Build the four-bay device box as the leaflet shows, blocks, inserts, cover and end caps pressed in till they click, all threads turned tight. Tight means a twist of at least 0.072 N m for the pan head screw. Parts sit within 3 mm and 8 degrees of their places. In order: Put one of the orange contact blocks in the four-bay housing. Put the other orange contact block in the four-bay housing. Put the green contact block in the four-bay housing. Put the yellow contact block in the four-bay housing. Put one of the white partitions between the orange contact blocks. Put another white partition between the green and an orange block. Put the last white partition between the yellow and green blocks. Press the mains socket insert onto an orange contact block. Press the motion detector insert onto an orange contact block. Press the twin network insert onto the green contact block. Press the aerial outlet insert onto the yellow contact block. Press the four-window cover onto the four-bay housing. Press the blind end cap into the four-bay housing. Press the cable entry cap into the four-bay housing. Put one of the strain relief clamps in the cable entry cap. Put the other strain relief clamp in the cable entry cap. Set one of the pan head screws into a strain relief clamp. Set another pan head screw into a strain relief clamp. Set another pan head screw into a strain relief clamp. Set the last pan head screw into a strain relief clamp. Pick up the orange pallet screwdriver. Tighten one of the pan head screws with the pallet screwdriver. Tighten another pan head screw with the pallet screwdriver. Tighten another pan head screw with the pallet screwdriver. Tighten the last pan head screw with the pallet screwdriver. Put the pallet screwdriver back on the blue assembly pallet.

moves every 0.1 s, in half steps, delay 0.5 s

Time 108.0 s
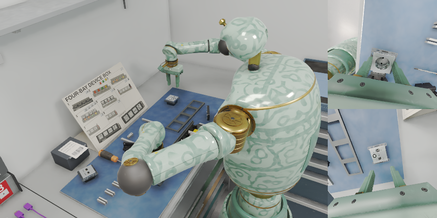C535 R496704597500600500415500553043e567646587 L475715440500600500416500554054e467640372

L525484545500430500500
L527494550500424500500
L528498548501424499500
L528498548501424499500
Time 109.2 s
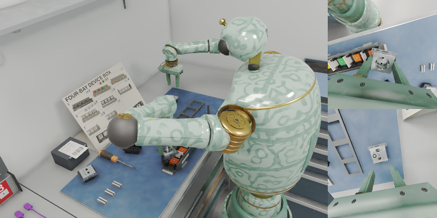C535 R496704597500600500415500553043e567646587 L486703461499600500416499445054e460623398

L503498500500498500500
hold
hold
L503522500
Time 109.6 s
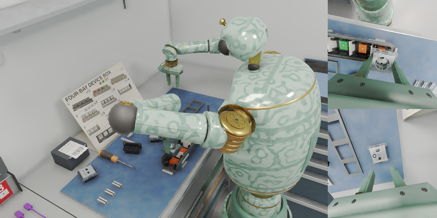C535 R496704597500600500415500553043e567646587 L490706468500600500442500418054e459621410

L506542500500498500500
L506540500
L504526499
L503518497
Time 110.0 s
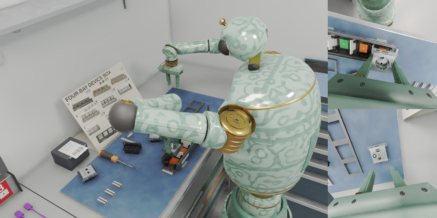C535 R496704597500600500415500553043e567646587 L491707469500600500446500416054e459621412

L501516499
L500516500
L500516500
L501516499
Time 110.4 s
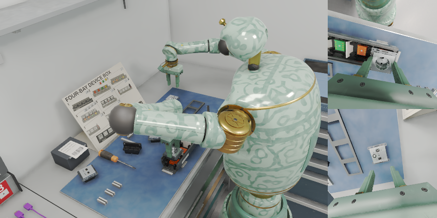C535 R496704597500600500415500553043e567646587 L491713469500600500447500415054e458625414

L501516499
L500520500
L500526500
hold
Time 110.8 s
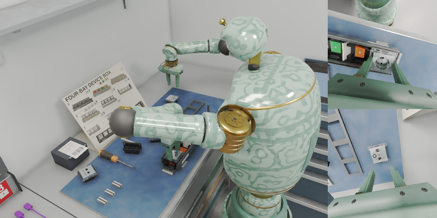C535 R496704597500600500415500553043e567646587 L492718469500600500447500415054e457628415

hold
L500516500
L501508499
L501500499
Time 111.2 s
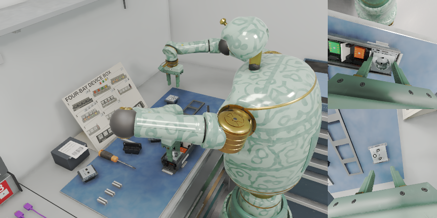C535 R496703597500600500415500553043e567646587 L492719469500600500447500415054e457629415

L500494500
hold
hold
L501494499
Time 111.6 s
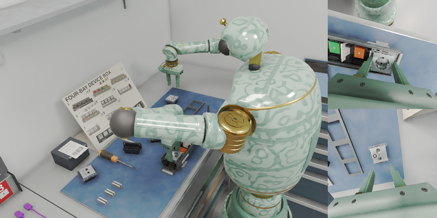C535 R496704597500600500415500553043e567646587 L492719469500600500447500415054e457629415

hold
hold
L503496500501500499513
hold
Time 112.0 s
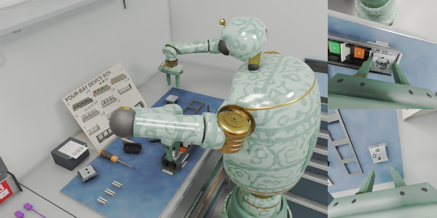C535 R496703597500600500415500553043e567646587 L492718469500600500447500415054e457629416

hold
hold
hold
L500490500
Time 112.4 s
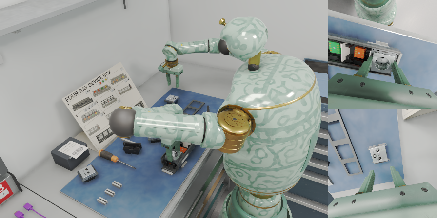C535 R496703597500600500415500553043e567646587 L492718469499600500447499415054e457629416

L501480499
L501482499
L499490501
L490482518500494500500
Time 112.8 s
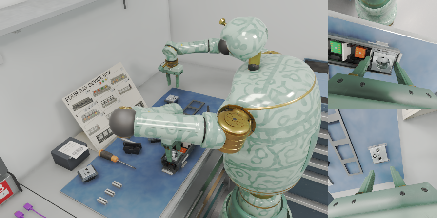C535 R496703597500600500415500553043e567646587 L492718469500600500447500415067e457628415

L481470541500484500500
L467470572500474500500
L455480594500466500500
L448492607500462500500
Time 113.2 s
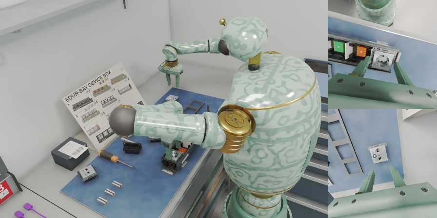C535 R496703597500600500415500553043e567646587 L492715469500600500447500415067e458626414

L447500609501460499500
L450506606503462500500
L451508599503464500500
L463508576501472501500
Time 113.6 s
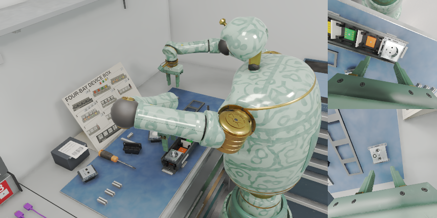C535 R496703597500600500415500553043e567646587 L486710480500600500459500409067e459623419

L474506551501480501500
L489504525
hold
L500500500
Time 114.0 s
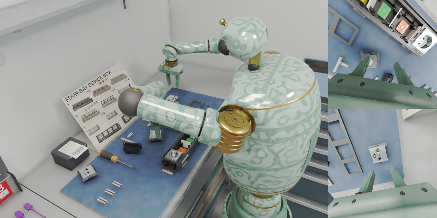C535 R496704597500600500415500553043e567646587 L475710502500600499485500401067e462624436

hold
L499502499
L497518500
L496536499
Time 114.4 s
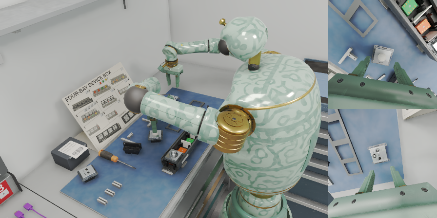C535 R496704597500600500415500553043e567646587 L471712511500600500497500400067e465628445

L497546497500502500500
L499544499
L500534500
L501522499
L501510499
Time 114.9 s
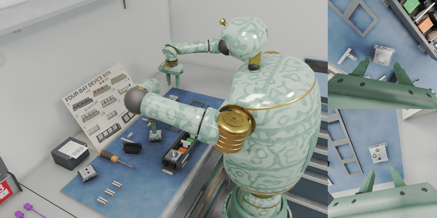C535 R496703597500600500415500553043e567646587 L470714511500600500497500400067e465629445

hold
hold
hold
L501498499500500500460
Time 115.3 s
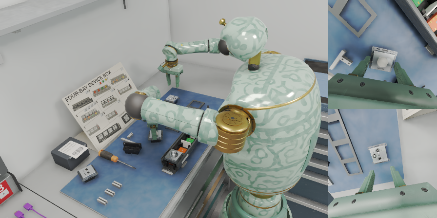C535 R496704597500600500415500553043e567646587 L470723511500600500496500400067e465635447

L501498499500500500460
L500498500500500500460
L500498500500500500490
L501492499500500500490
L501478499500500500490
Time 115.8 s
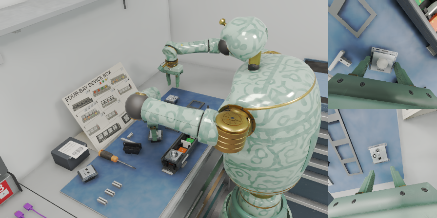C535 R496704597500600500415500553043e567646587 L470723511500600500496500400067e465636447

L501464499
L501452499
L500446500
L503446500
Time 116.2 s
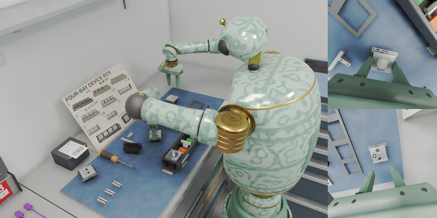C535 R496704597500600500415500553043e567646587 L470723511500600500496500400054e465636447

L510448493500504500500
L521450482500510500500
L541460465500520500500
L563472447500530500500
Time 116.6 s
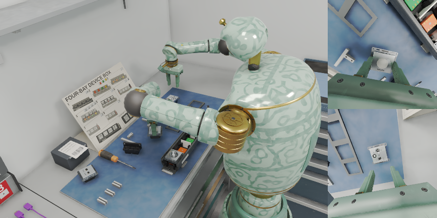C535 R496704597500600500415500553043e567646587 L470715511500600500496500400054e464632445

L577488436500536500500
L581500431499538499500
L580510433497538500500
L578516434497538500500
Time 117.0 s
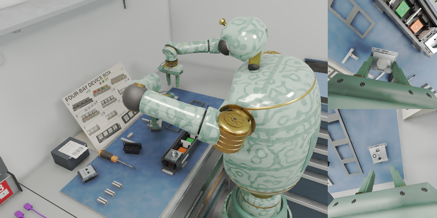C535 R496704597500600500415500553043e567646587 L473705509500600500491500400054e464625443

L567518443499532499500
L548516458499522499500
L528510475500512500500
L513504490500506500500
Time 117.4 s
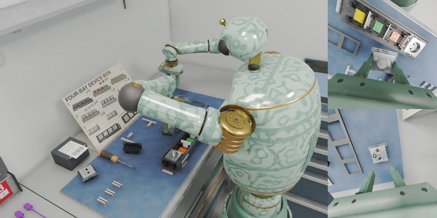C535 R496704597500600500415500553043e567646587 L488703496500600501466501406054e463619435

hold
hold
L499524499
L496546499
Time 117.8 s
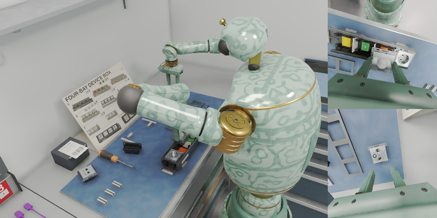C535 R496703597500600500415500553043e567646587 L500706485500600500448500415054e462620432

L496544499
L497526500
L501518499
L503516500
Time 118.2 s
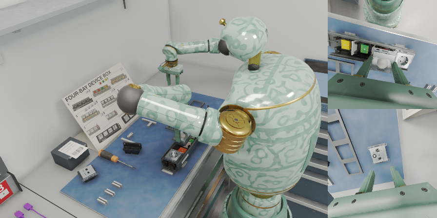C535 R496704597500600500415500553043e567646587 L501707485500600500446500416054e462620433

L501516499
L500516500
L500516500
L500514500
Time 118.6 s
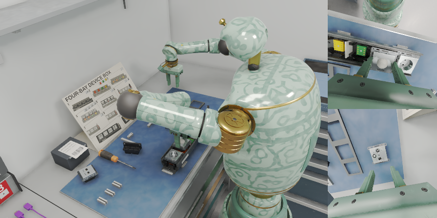C535 R496704597500600500415500553043e567646587 L501715484500600500446500416054e461626434

L500522500
L500526500
L500526500
hold
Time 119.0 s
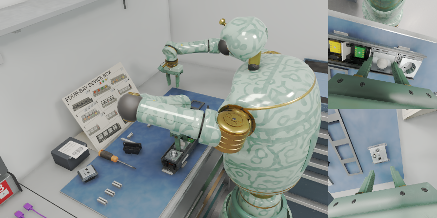C535 R496703597500600500415500553043e567646587 L501718484500600500446500416054e461628435

L500518500
L500510500500500500500
L500502500
L500496500
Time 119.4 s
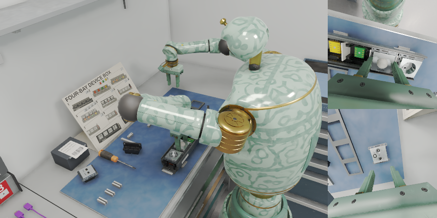C535 R496703597500600500415500553043e567646587 L501719484500600500446500416054e461629435

L500494500
hold
hold
L500494500500500500513
